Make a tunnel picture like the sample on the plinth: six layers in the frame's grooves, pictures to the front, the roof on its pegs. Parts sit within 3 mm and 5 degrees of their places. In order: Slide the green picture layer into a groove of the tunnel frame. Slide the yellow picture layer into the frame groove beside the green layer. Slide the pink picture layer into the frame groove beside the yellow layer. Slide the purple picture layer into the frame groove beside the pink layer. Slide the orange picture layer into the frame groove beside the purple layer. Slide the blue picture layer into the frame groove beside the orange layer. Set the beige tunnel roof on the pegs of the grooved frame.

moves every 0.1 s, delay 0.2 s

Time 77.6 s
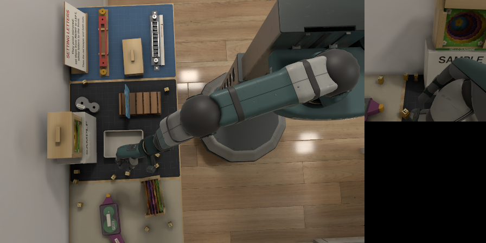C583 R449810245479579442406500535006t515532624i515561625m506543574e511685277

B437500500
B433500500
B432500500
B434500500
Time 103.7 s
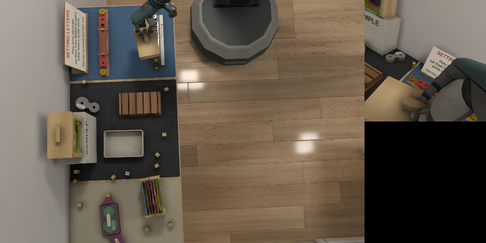C583 R466801368504593462401498484003t515532624i516556626m507544563e518672414

hold
hold
B502500500
B507500500
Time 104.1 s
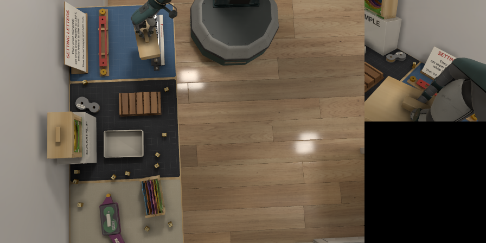C583 R466801367504593462401498484003t515532624i516556626m507544563e518672414

B514500500
B521500500
B529500500
B536500500
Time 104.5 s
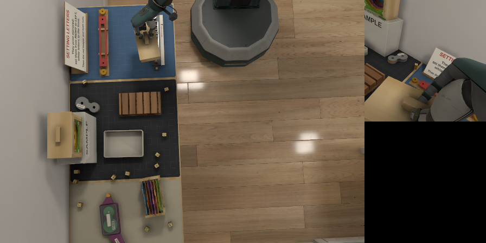C583 R466801364504592462401498484003t515532624i516556626m507544563e519672411

B543500500
B549500500
B555500499
B559500499
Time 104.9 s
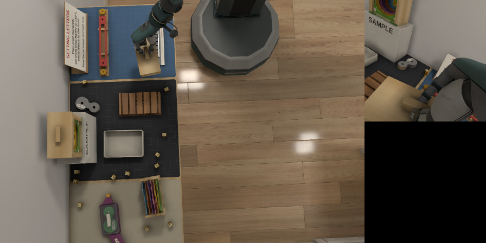C583 R467801348504592462401498484003t515532624i516556626m507544563e519672397

B563500500
B567500500
B571500500
B572500500
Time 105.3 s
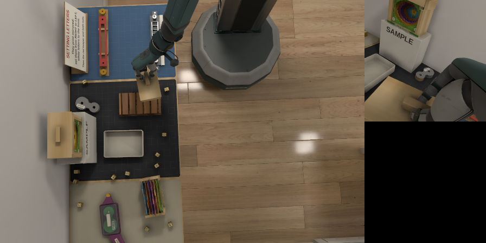C583 R468801323504593462401498484003t515532624i516556626m507544563e520672372

B574500500
B575500499
B575500499
B573500500
